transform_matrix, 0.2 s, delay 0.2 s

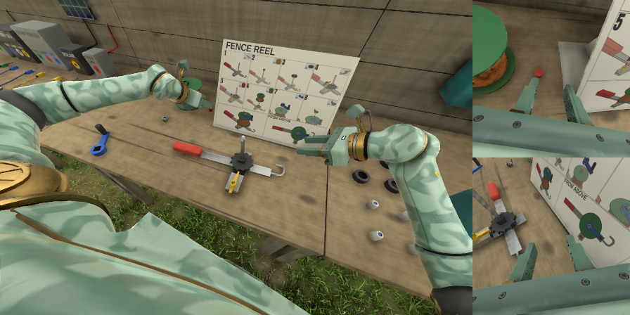R 540 -1 89, 16 80 -58, 98 -20 0, 48. L 586 405 78, 71 -10 -70, -12 -99 2, 41. Base. Camera 161 35 454, 53 28 -80, 47 -88 0
right matrix: 0.119 0.980 0.162 0.540 0.568 -0.201 0.798 -0.001 0.814 -0.003 -0.581 0.089; gripper: 0.048
left matrix: 0.696 -0.119 0.708 0.586 -0.072 -0.993 -0.096 0.405 0.715 0.016 -0.699 0.078; gripper: 0.041
base: 0.000 0.000 0.000

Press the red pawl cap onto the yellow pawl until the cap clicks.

right matrix: 0.119 0.980 0.162 0.540 0.568 -0.201 0.798 -0.001 0.814 -0.003 -0.580 0.088
left matrix: 0.583 -0.157 0.797 0.622 -0.081 -0.988 -0.135 0.427 0.808 0.014 -0.589 0.056
